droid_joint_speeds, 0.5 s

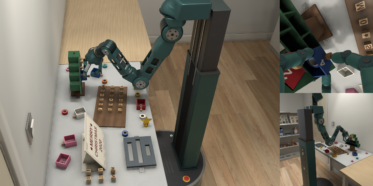R joints 8 18 130 -31 -100 -137, 495 -114 161, 35 -2 -94, -41 89 -18, 43, tips 0 -35 152, 17 10 148, -30 17 152. Torso joints 622. Base. Camera 509 1327 1228, -16 -75 -64, -98 18 4

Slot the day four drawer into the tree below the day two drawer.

[0.00, 0.01, -0.01, 0.00, 0.00, 0.00, 0.80, 0.000, -0.024, 0.006, 0.000, 0.000, 0.000, -0.026, 0.016, 0.009, 0.000, 0.000, 0.000, 0.000]
